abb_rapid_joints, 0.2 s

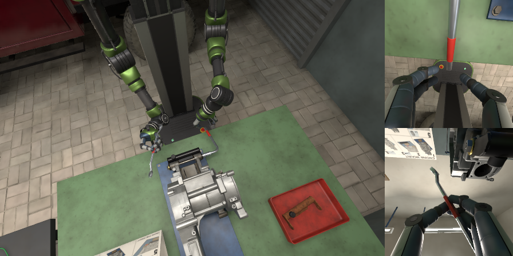R joints -20 -8 54 -129 -91 64, 465 -209 941, 88 6 48, 1 99 -15, 0, tips 0 -4 141, 12 8 144, -12 1 142. L joints -17 -10 99 39 -79 102, 375 63 820, -2 1 -100, -1 -100 -1, 39, tips 0 29 146, 12 -28 147, -12 -27 147. Torso joints 725. Base. Camera 784 -101 1682, -43 10 -90, 32 95 -5
T_ROB_R: MoveAbsJ [-19.8,-8.2,53.6,-128.9,-91.4,63.9], vmax, fine, tool0;
T_ROB_R: g_MoveTo 0.0;
T_ROB_R: Set_thumb [0.0,-4.0,141.0];
T_ROB_R: Set_index [11.5,7.5,144.5];
T_ROB_R: Set_middle [-11.5,0.8,142.4];
T_ROB_L: MoveAbsJ [-16.6,-10.2,98.7,38.7,-79.2,102.3], vmax, fine, tool0;
T_ROB_L: g_MoveTo 39.2;
T_ROB_L: Set_thumb [0.0,28.9,145.5];
T_ROB_L: Set_index [11.5,-27.5,146.8];
T_ROB_L: Set_middle [-11.5,-27.3,146.7];
Set_torso [724.9];
Set_base [0.0,0.0,0.0];

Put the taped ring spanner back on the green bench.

T_ROB_R: MoveAbsJ [-19.8,-8.2,53.6,-128.9,-91.4,63.8], vmax, fine, tool0;
T_ROB_R: Set_thumb [0.0,10.4,133.5];
T_ROB_R: Set_index [11.5,-14.3,132.5];
T_ROB_R: Set_middle [-11.5,-11.7,135.4];
T_ROB_L: MoveAbsJ [-15.0,-8.1,100.3,50.0,-82.8,93.9], vmax, fine, tool0;
T_ROB_L: g_MoveTo 30.3;
T_ROB_L: Set_thumb [0.0,25.9,145.5];
T_ROB_L: Set_index [11.5,-23.6,146.8];
T_ROB_L: Set_middle [-11.5,-24.3,146.7];
Set_base [0.1,0.0,0.0];
